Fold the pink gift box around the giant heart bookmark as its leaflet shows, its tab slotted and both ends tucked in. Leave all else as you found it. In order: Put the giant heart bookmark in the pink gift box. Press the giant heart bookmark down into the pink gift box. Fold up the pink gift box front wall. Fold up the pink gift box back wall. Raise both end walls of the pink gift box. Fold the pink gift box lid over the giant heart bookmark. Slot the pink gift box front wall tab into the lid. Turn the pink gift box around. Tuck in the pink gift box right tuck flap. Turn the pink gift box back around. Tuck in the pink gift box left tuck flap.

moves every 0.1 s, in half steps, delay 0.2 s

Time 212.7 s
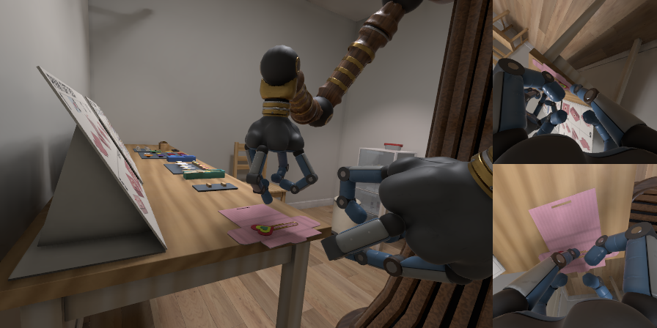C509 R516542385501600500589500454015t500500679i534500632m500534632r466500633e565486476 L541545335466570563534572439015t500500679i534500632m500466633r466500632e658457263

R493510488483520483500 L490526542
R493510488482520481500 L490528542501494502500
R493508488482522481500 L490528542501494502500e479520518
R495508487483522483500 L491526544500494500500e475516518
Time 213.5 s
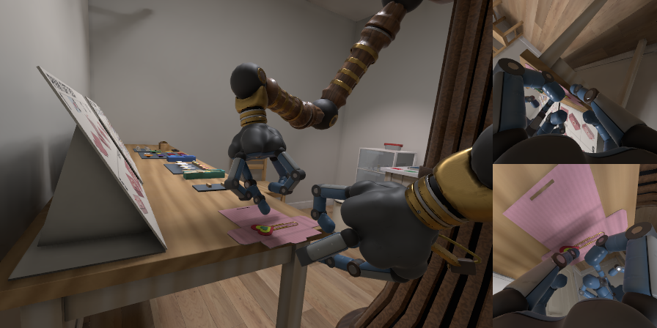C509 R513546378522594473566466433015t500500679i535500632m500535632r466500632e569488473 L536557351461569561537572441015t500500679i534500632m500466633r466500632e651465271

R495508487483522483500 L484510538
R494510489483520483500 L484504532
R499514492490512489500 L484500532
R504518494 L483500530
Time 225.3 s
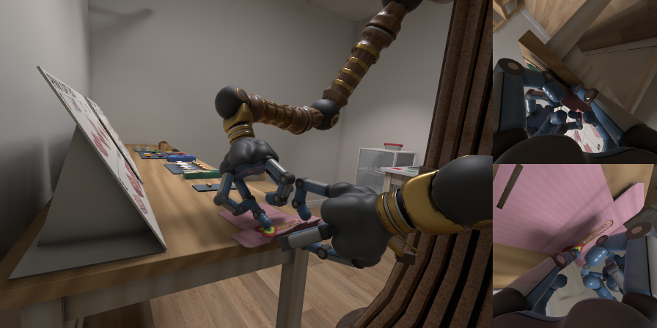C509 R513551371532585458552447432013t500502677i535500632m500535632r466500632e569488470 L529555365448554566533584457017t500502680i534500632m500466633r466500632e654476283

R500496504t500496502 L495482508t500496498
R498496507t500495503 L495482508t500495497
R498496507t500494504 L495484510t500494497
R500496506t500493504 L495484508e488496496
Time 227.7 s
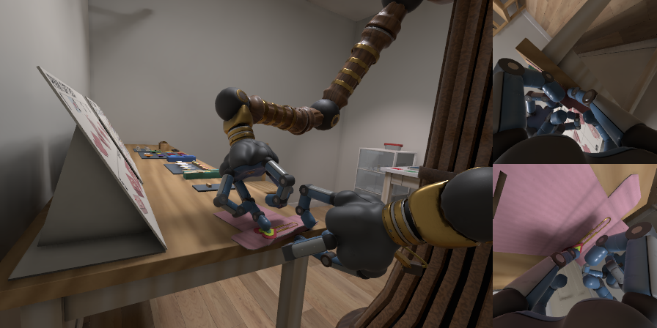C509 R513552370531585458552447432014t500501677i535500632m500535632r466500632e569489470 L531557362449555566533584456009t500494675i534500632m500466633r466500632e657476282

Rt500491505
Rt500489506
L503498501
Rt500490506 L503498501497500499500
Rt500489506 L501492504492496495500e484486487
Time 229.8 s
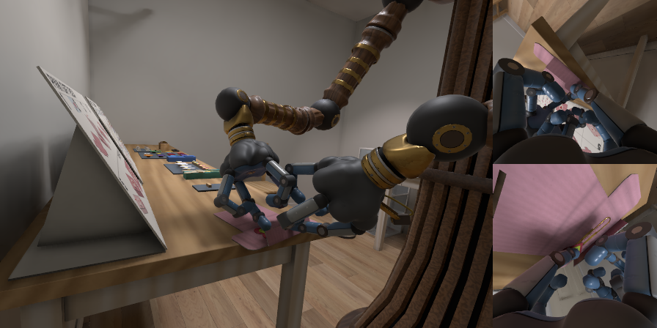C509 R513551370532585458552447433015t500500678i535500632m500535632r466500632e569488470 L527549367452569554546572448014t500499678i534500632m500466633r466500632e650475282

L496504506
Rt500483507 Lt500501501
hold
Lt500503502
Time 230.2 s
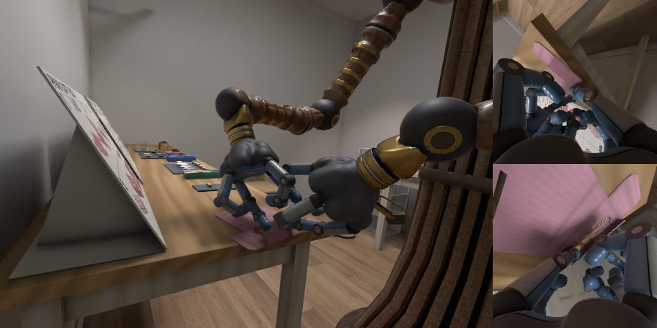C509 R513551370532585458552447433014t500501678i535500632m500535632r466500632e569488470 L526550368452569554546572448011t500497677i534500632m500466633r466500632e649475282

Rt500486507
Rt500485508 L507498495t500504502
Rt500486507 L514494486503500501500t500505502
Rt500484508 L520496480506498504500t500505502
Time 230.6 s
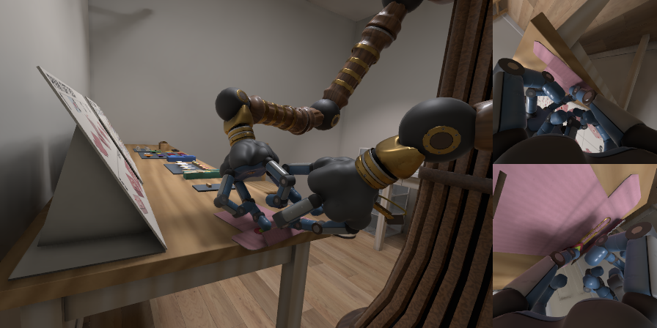C509 R513552370532585458552447433014t500501678i535500632m500535632r466500632e569488470 L526550368452569554546572449011t500497677i534500632m500466633r466500632e649475282

L520504478507500508500t500504502
R506510500 L521512482510500509500t500501501
Rt500483508 L518520485512500508500
Rt500482508 L514524491512502510500t500498499
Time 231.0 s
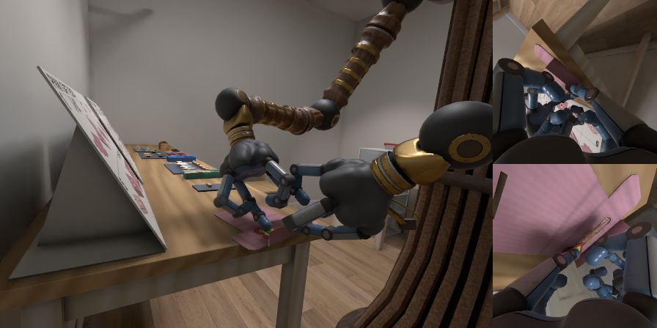C509 R513551370532585458552447433014t500501678i535500632m500535632r466500632e569488470 L530550364449565556543576452017t500502679i534500632m500466633r466500632e655473278

L506526493510502511500
Rt500483507 L502518495507500508500e492496496
Rt500482508 Le495498498
hold
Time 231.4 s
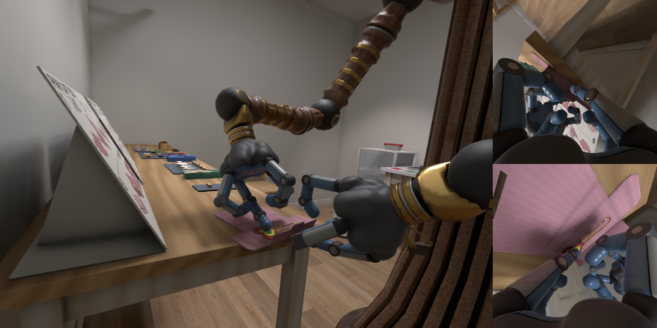C509 R513551370532585458552447433013t500502678i535500632m500535632r466500632e569488470 L532555362445556562538583458015t500500679i534500632m500466633r466500632e655471276

Rt500482508
Rt500481508
R506502500
R506490500t500482508
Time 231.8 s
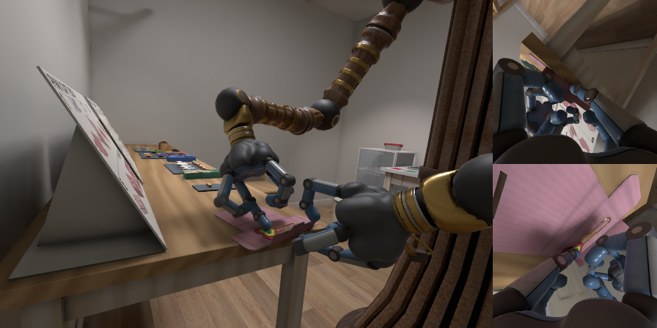C509 R513551370532585458552447433014t500501678i535500632m500535632r466500632e569489470 L532555362444555562537583459015t500500679i534500632m500466633r466500632e655470275

R504482500
R501478504t500485506
R487484517496492495500t500493503 L503504503
R473492531487482488500t500500501 L505510507503498501500
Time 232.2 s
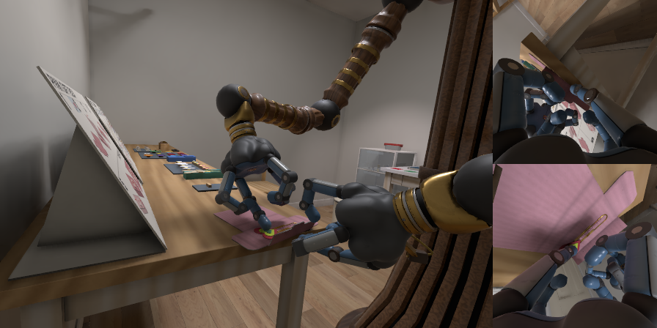C509 R514548370532585458552447433026t500489684i535500632m500535632r466500632e569489470 L532555362444555562537583459015t500500679i534500632m500466633r466500632e655470275

R474506533481486484500t500513495 L502514512503498503500
R483520528482494485500t500514494 L501516515501500502500
R494526517t500511495 L495514515
R498524507t500505497 L490508512
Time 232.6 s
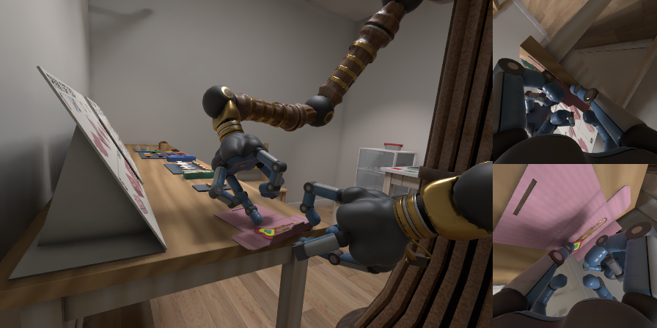C509 R510548375543577453552437443023t500492683i535500632m500535632r466500632e563485471 L532558363443554562536584461015t500500679i534500632m500466633r466500632e656473279

R503522501500500500500 L490502512
R503518501 L492500507
R503510501t500500501 L495498504
Rt500498501 L500494504
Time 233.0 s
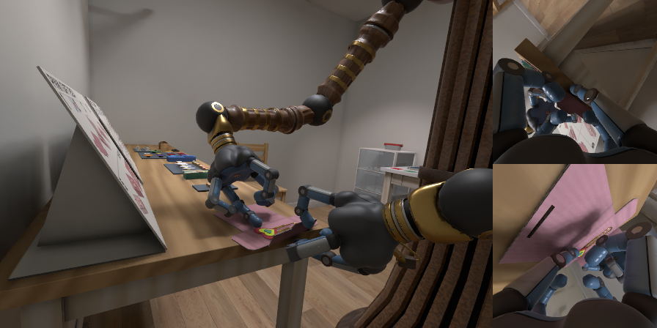C509 R509553376545575451551434445013t500502677i535500632m500535632r466500632e562485470 L530559366443554562536584460015t500500679i534500632m500466633r466500632e654475280

Rt500495503 L501488502
L501484502e490490491
Rt500493504 L500480504e488488490
Rt500492505 L498476507e490490489
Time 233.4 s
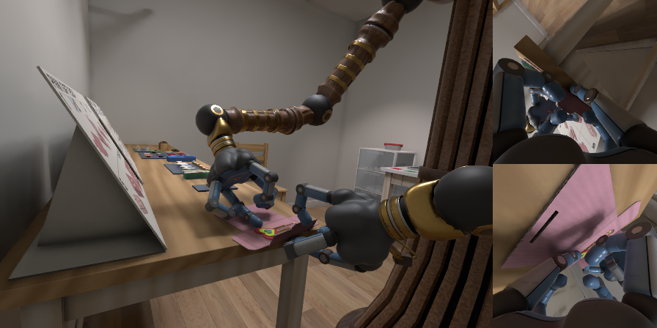C509 R509554376544575451551434445010t500505676i535500632m500535632r466500632e562485470 L530558366443554562536584460015t500500679i534500632m500466633r466500632e653473279

Rt500491505 L496476508t500499500e491492493
Rt500491505 L493476509e490494495
Rt500492504 L492476512t500496498e489496498
Rt500491505 L490476514
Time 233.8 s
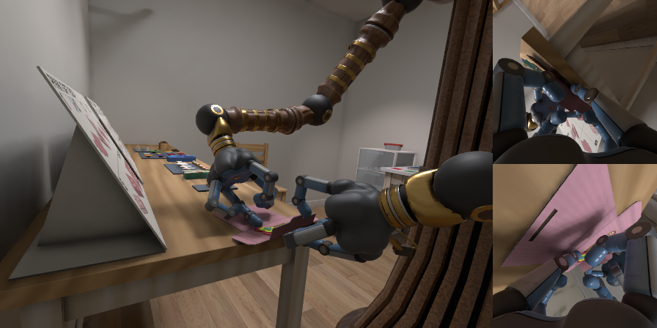C509 R509554376545575451551434445010t500505676i535500632m500535632r466500632e562485470 L529554367443554562536584460019t500505681i534500632m500466633r466500632e651471277

Rt500490505 L489474517
L490474519
L492482514t500490495
Rt500485507 L495484510t500492495
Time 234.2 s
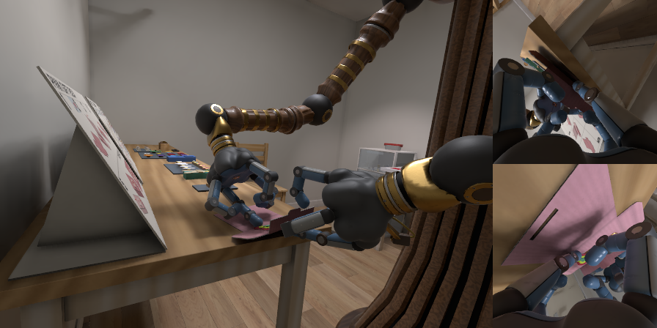C509 R509554376544575451551434445009t500506676i535500632m500535632r466500632e562485470 L527549369444554562536584460018t500503680i534500632m500466633r466500632e651471277

Rt500483509 Lt500493496
Rt500483509 L501494504
Rt500485507
Rt500484507 Lt500498499
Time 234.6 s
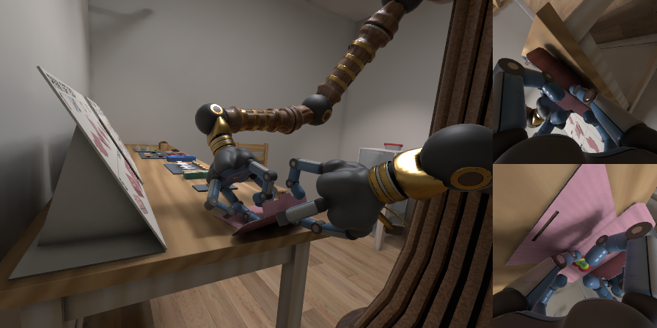C509 R508554377544575451551434445013t500502677i535500632m500535632r466500632e562485470 L526547370443554562536584460012t500497677i534500632m500466633r466500632e651471277

Lt500499499
Rt500487507
L506508498t500500499
L508518493t500500501
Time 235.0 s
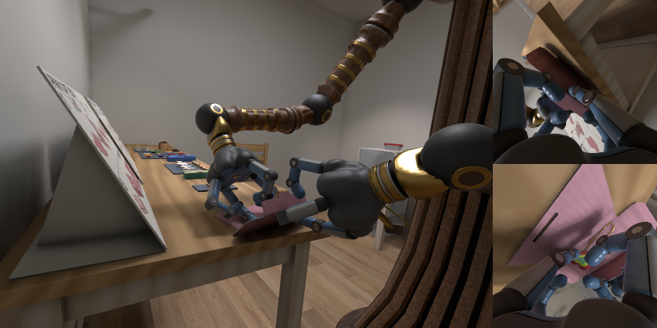C509 R509553377544575451551434445014t500501677i535500632m500535632r466500632e562485470 L526547370443554562536584460012t500497677i534500632m500466633r466500632e651471278

R506508498t500484508 L509522490t500499500
L511524490t500501500
Rt500483508 L511526490t500500499
Rt500482508 L509524490t500502501
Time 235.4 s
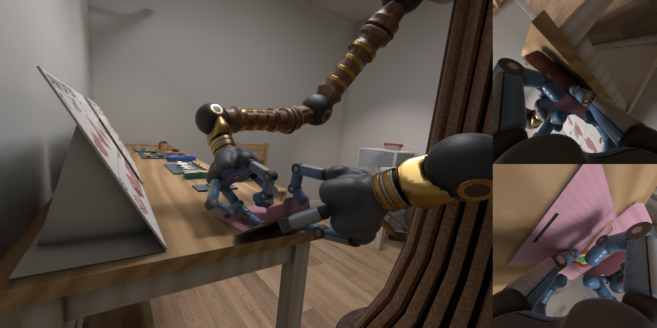C509 R508553377544575451551434445013t500502678i535500632m500535632r466500632e562484470 L528551369443554562536584460012t500497677i534500632m500466633r466500632e650471277

L508524493t500502501
Rt500481508 L507522495t500502501
L507520495
L505518496e501508508
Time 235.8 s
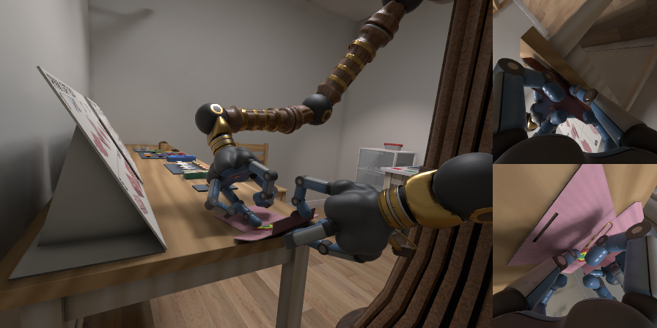C509 R509553377545575451551434445013t500502678i535500632m500535632r466500632e562484470 L529556367443554562536584460010t500495676i534500632m500466633r466500632e651472278

L510512492t500501501m500499499e508504504
L517506483e516502498
L515502484e516500496
Le504500500
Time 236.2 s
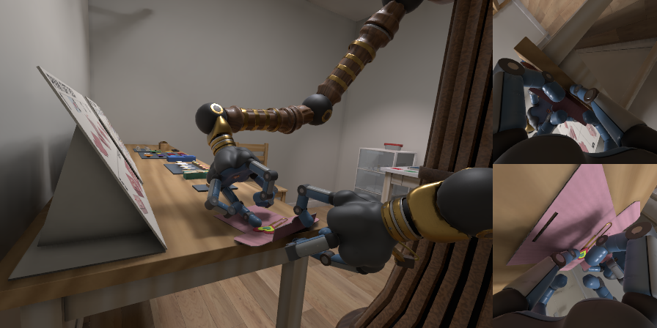C509 R509553377545575451551434445014t500501677i535500632m500535632r466500632e562485470 L531559365443554562536584460015t500500679i534500632m500466632r466500632e654473278

hold
hold
R503506501 L505496496
R501504504 L510492492
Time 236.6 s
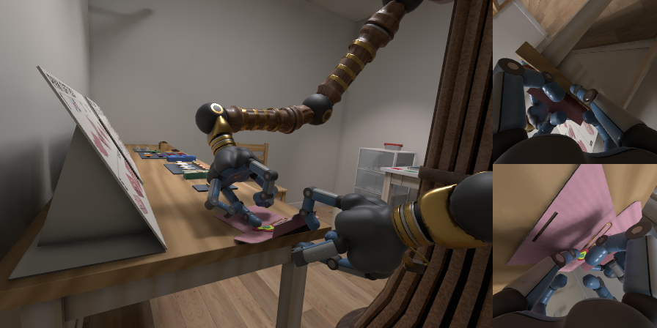C509 R509553377544575451551434445014t500501678i535500632m500535632r466500632e562484470 L533560363443554562536584460016t500500679i534500632m500465632r466500632e655473278

R495504510 L512480487510496503500
R488504515t500483508 L512468487519492506500
R487504517t500483508 L509468490525488497500
R489504517 L503478497529484485500
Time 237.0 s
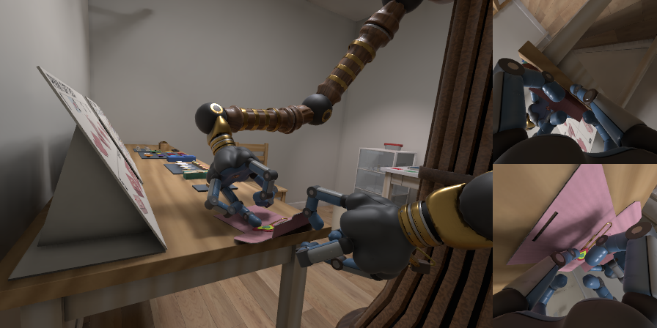C509 R508553377545575451551434445014t500501678i535500632m500535632r466500632e561484471 L534557361441550563536586465016t500500679i534500632m500465632r466500632e664475281

R492496514e488492509 L500488500532480476500
R496486508 L499492503534480470500e494496496
R498476505t500486507 L499490503535480468500e488494492
R499470509t500487505 L500490504535478468500e491496493
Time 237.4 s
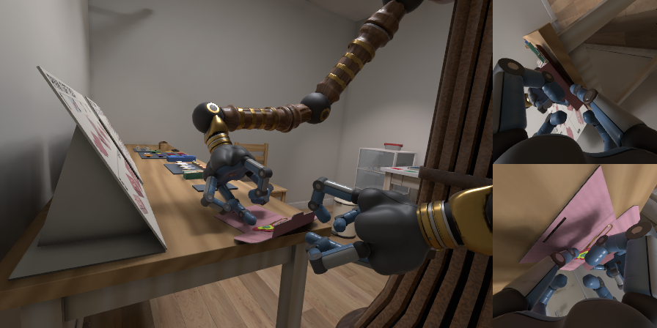C509 R506552380544575451551434445019t500496680i535500632m500535632r466500632e560483472 L535552360439544566550586490016t500500679i534500632m500465632r466500632e667476282

R490464529t500492503 L500490504535478468500e492496495
R481464552500498500500t500508497 L500490504535480468500e490494495
R474472567500496500500t500514494 L500490504533480469500e490494495
R474482574t500515493 L498490505534480470500e492496495
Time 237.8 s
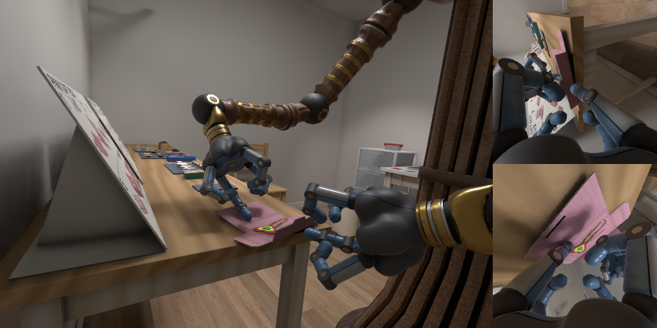C509 R504545384544575451551434445033t500482686i535500632m500535632r466500632e560483476 L534550360439541567569569521016t500500679i534500632m500465632r466500632e665474279

R473492578 L498490505536480470500e492496495
R473502578 L499492503535478468500e492496495
R479512570 L500492504533478469500
R483520557t500501500 L500490504533480469500
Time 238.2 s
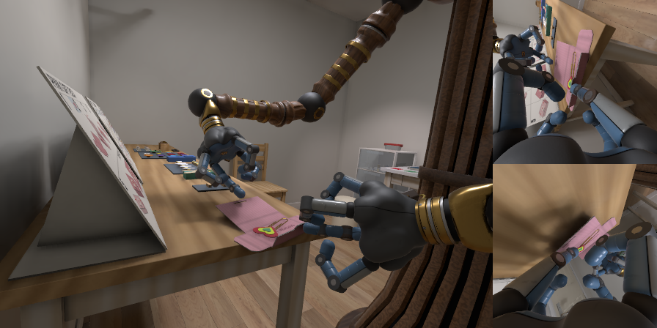C509 R498542400545575452552434446016t500499679i535500632m500535632r466500632e559481483 L534548361438539568578542547016t500500679i534500632m500465632r466500632e663473277

R491532540 L500488504535480468500
R496540523 L500490504532480471500
R501530508 L499494503520488484500
L500498500507496495500
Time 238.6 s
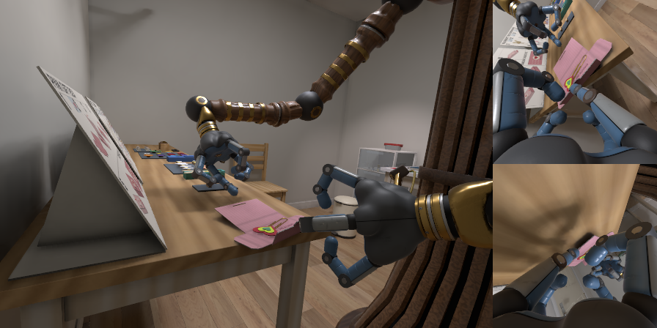C509 R494548411545575452552434446015t500500679i535500632m500535632r466500632e558480484 L533546362436537568575507566016t500500679i534500632m500465632r466500632e662471276

hold
hold
Li500500501m500500501r500500501
Lt500516506i508500516m500496514r492500516
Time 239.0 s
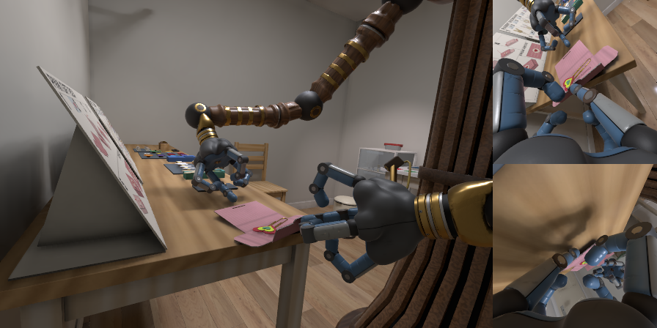C509 R494551411545575452552434446015t500500679i535500632m500535632r466500632e558480484 L533546362436536567572500569016t500500679i534500632m500465632r466500632e662472276

Lt500552512i540500540m500477537r460500541
Lt500579507i583500536m500445544r420500538
Lt500584494i594500508m500433529r409500510
Lt500553490i570500484r435500488
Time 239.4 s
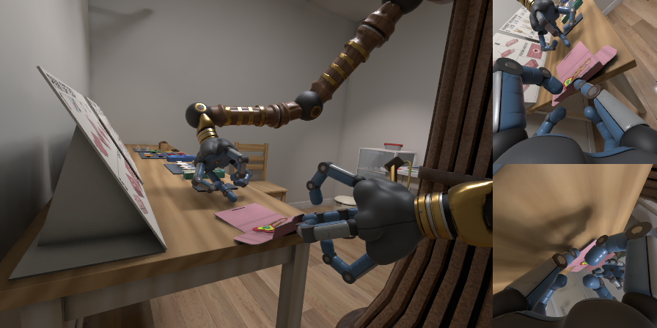C509 R494551411545575452552434445015t500500679i535500632m500535632r466500632e558480484 L533546362436536567572500569066t500537690i558500665m500451661r442500666e662472276

Lt500528491m500477499r470500485
Lr489500493
Lr492500494
R503496501499498498500 L500498504t500495499m500503500
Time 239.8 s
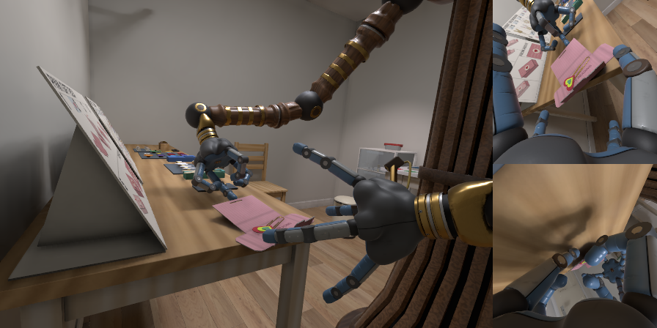C509 R494551411545575452552434445015t500500679i535500632m500535632r466500632e558480484 L533546362436536567572500569196t500607680i644500659m500391679r361500663e662472276

R509478497497492497500 L487502517504498505500t500489500m500509500
R518462491494488496500 L476506532508494510500t500488499m500511499
R527462486495488493500 L470506541510492511500t500491499m500510499
R533470479496490495500 L468506541510492509500t500495500m500511500e499552577
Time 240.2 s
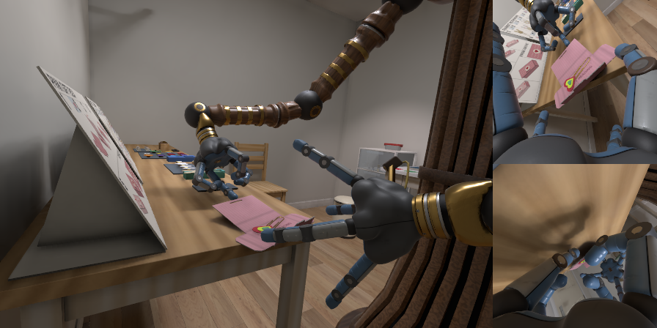C509 R495548411548574453553433449015t500500679i535500632m500535632r466500632e557480484 L531547364434533568572500570184t500600679i646500658m500397680r354500658e663477283

R541482472497494497500 L470508539508492510500t500496500m500505500e494546577
R545490466497498497500 L471510536508492510500t500495500m500505500e495544579
R550496462 L477514530507494508500t500499500m500501500
R550500462 L483518523504496505500t500496501i498500501m500515501r502500501
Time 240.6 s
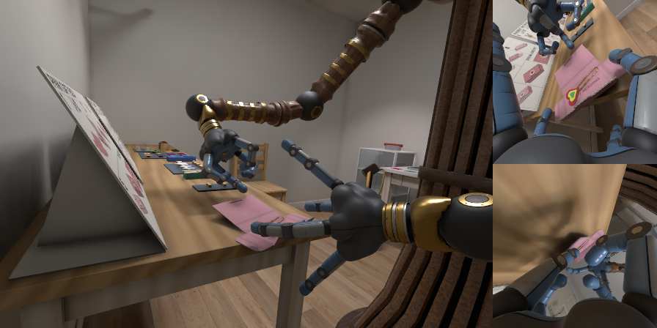C509 R503543406553571454554430453015t500500679i535500632m500535632r466500632e561482482 L523548373428523566568501573165t500592679i646500658m500408679r354500658e664488300

R549502460499500498500 L488518515t500502500i500500499m500502500r500499500
R549504460 L495518508500498500500t500499500i501500499m500502500r499500499
R546508464499498498500 L498518501t500498499m500496499
R540512470e516510492 L502516499
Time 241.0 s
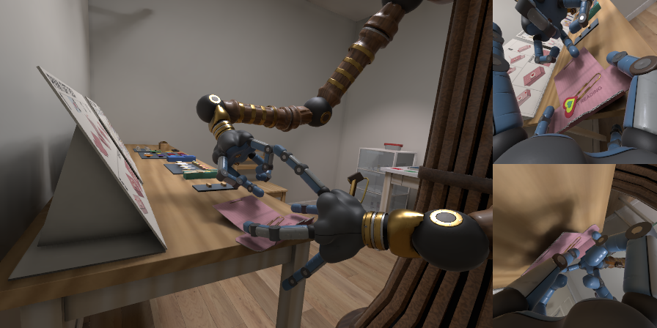C509 R513543397553571453553429454015t500500679i535500632m500535632r466500632e568487479 L519552377426519565566501575156t500590679i644500658m500415679r354500658e662492309

R533518475e512508493 L502510499t500499500
R527520480e512506491 L502508499500500500500m500499500
R517514487
L502506499m498499500
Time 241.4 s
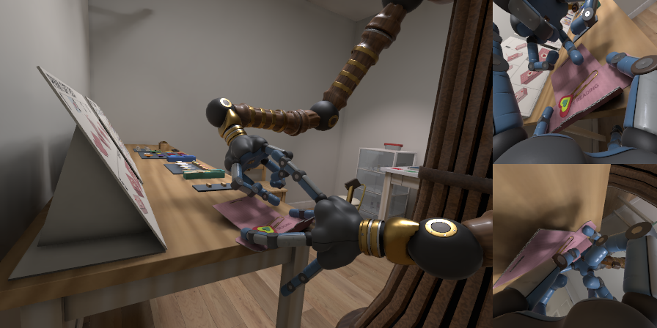C509 R521546391554570454553429454015t500500679i535500632m500535632r466500632e572489477 L519554378426518565566500575156t500588679i646500657m501413679r354500658e662493311

Lm497499500
Lm496499500
hold
Lm495499500
R502506499
R504518499497502499500 Lm494498500
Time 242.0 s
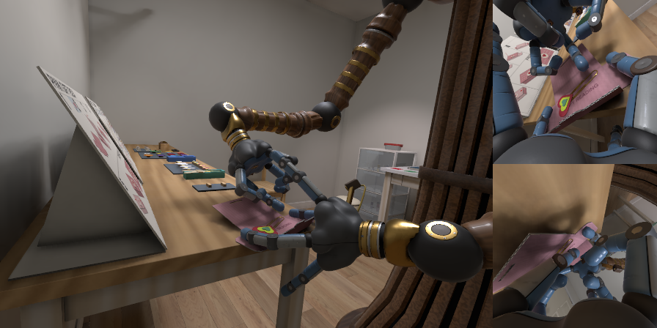C509 R522548390554570454553429454015t500500679i535500632m500535632r466500632e573490477 L519555378426518565566499575156t500588679i646500657m502413679r354500658e661493312

R504524499
R502524499500502500500
R502516499 Lm494498501
R506506498 Lm493499500
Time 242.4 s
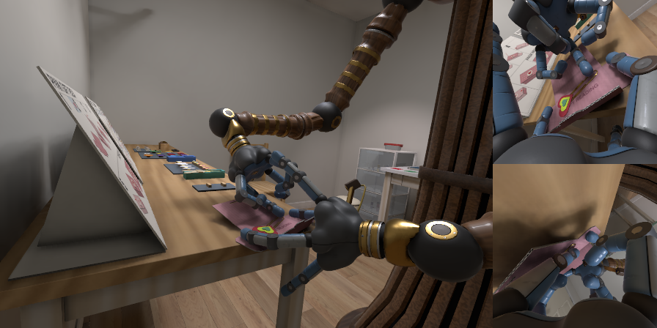C509 R523552389554569452552428454015t500500679i535500632m500535632r466500632e573490476 L519554378426518565566499575156t500588679i646500657m502412679r354500658e662493312

R511500494
R516500490t500498501
R519500487 Lm493498500
R520500484t500497501
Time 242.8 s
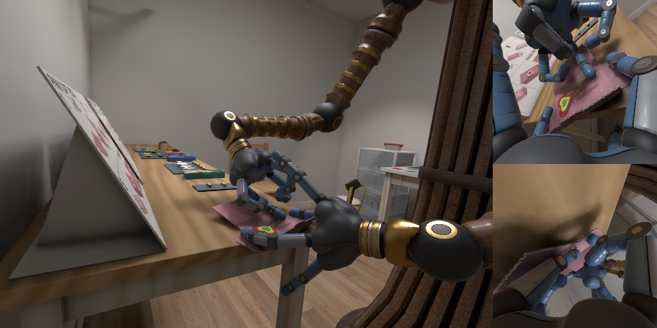C509 R524553388554569452552428454013t500502678i535500632m500535632r466500632e575491476 L519554378426518565566499575156t500588679i646500657m501413679r354500658e662493312

R520500484 Lm493498500
R517500487t500496502
R511496494 Lm492498499
R504488499 Lt500500499
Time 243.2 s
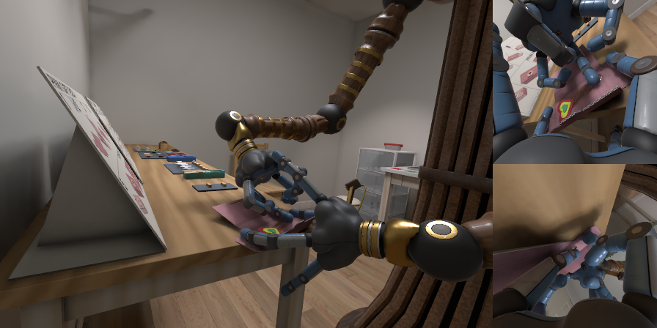C509 R528553385554570453552428454013t500502677i535500632m500535632r466500632e577492474 L519554378426518565566500575156t500588679i646500657m501412679r354500658e662493312

R498480505t500496502
R490472512t500499500
R474466522t500502499
R456464536
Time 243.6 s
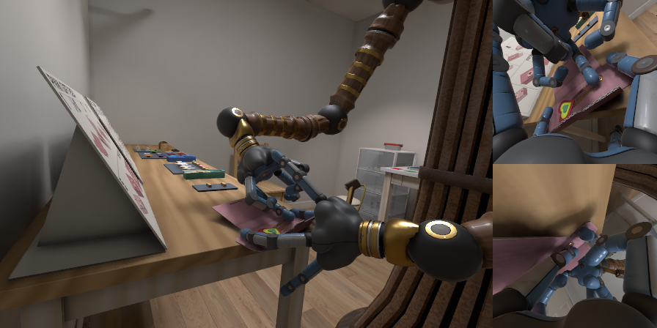C509 R527549386554570452552428454017t500497680i535500632m500535632r466500632e577492475 L519554378426518565566500575156t500588678i646500657m500412679r354500658e662493312

R457472535 Lt500500501
R479488518
hold
Lm492498500
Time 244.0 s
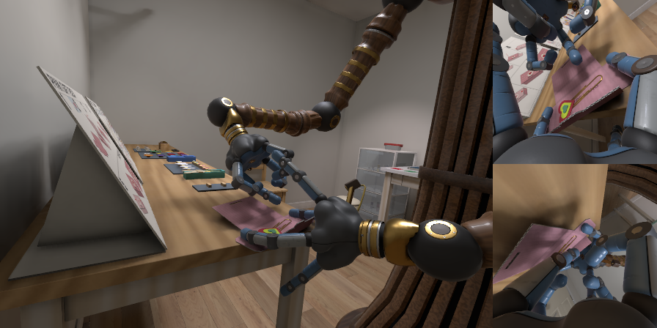C509 R520544392554569452552428454015t500500679i535500632m500535632r466500632e572489477 L519554378426518565566500575156t500588679i646500657m500412679r354500658e662493312

R503498501
R485494518 Lt500501500
R453490547e460476523
R429488569
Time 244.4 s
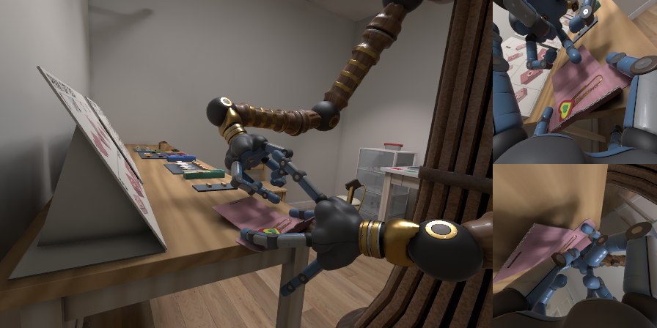C509 R519543393554569452552428454015t500500679i535500632m500535632r466500632e571489478 L519554378426518565566500575156t500587679i646500657m500412679r354500658e662493312

R421490576
R433502567
R448520551
R471538530
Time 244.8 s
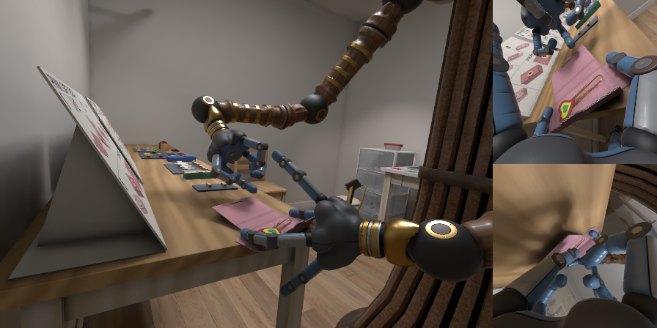C509 R503542408554569452552428454015t500500679i535500632m500535632r466500632e560481484 L519554378426518565566500575156t500588679i646500657m500412679r354500658e662493312

R492546512
R511540494
R523522481
R530502476
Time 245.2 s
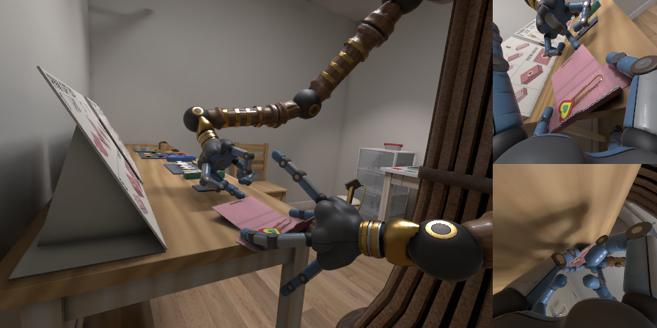C509 R500551412555569452552427455015t500500679i535500632m500535632r466500632e556479482 L519554378426518565566500575156t500588679i646500657m500412679r354500658e662493312

R530490476
R525474480
R517458487e510504509
R515448488 Lm492498499
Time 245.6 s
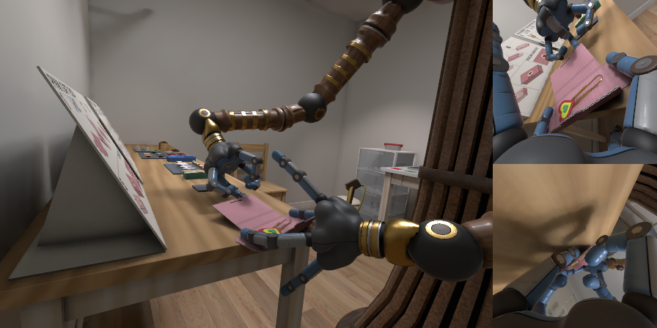C509 R506550407554570452552428454015t500500679i535500632m500535632r466500632e562483482 L519554378426518565566500575156t500588679i646500657m500412679r354500658e662493312

R520446484
R532450476
R538458469
R544468463t500501499e511506507
